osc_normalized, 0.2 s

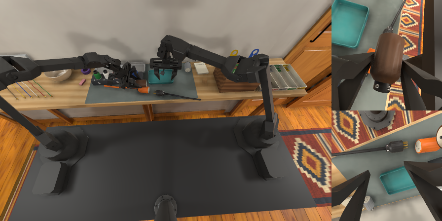R 369 -34 960, 4 2 -100, 10 100 2, 59. L 356 107 933, 0 -62 -79, -100 1 -1, 41. Camera -140 -4 1490, 50 -3 -86, -6 -100 0

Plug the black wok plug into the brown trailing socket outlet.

[-0.012, -0.003, -0.034, 0.015, 0.139, -0.318, -0.79, -0.001, 0.004, -0.001, -0.001, 0.001, 0.004, 0.07]
